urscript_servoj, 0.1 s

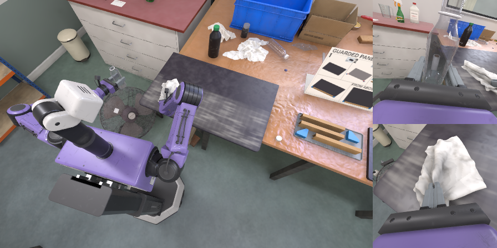R joints 125 5 28 114 2 38 132, 538 -31 855, 67 34 -66, 46 -89 0, 3. L joints 86 85 68 124 -49 31 114, 565 283 965, 94 -31 -13, -31 -95 0, 50. Torso joints 718. Base. Camera -57 -372 1823, 42 15 -90, 27 -96 -4
servoj([2.1787, 0.0871, 0.4821, 1.9969, 0.0421, 0.6672, 2.3021]) # right
rq_move(246) # right
servoj([1.5072, 1.4810, 1.1837, 2.1605, -0.8618, 0.5327, 1.9957]) # left
rq_move(120) # left
set_torso([0.718])
set_base([0.000, 0.000, 0.0000])

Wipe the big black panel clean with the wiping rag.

servoj([2.1700, 0.0851, 0.4803, 1.9807, 0.0482, 0.6472, 2.3023]) # right
rq_move(255) # right
servoj([1.5066, 1.4703, 1.1838, 2.1482, -0.8599, 0.5304, 2.0003]) # left
rq_move(136) # left
set_base([-0.009, 0.000, 0.0033])
